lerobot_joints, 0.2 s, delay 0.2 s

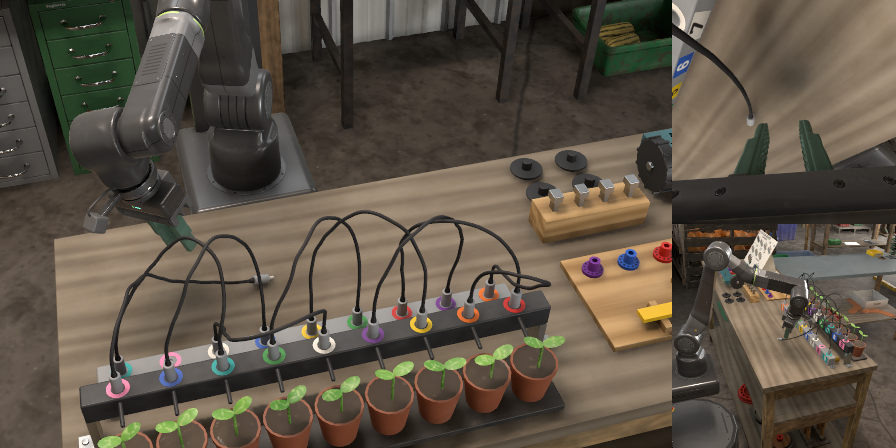R joints 22 27 74 17 88 20, 492 -167 118, -2 33 -94, -70 -68 -22, 30. Torso joints 279. Base. Camera 1504 -178 1056, -71 18 -68, 26 97 -1
{"j1.pos": 21.7, "j2.pos": 27.2, "j3.pos": 73.6, "j4.pos": 17.3, "j5.pos": 87.6, "j6.pos": 20.5, "grip.pos": 28, "t1.pos": 278.7, "forward.pos": 0.0, "left.pos": 0.0, "turn_left.pos": 0.0}

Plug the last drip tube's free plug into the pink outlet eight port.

{"j1.pos": 11.0, "j2.pos": 30.8, "j3.pos": 76.1, "j4.pos": 22.0, "j5.pos": 86.6, "j6.pos": 49.7, "grip.pos": 28, "t1.pos": 278.7, "forward.pos": -0.1, "left.pos": -0.1, "turn_left.pos": 0.0}
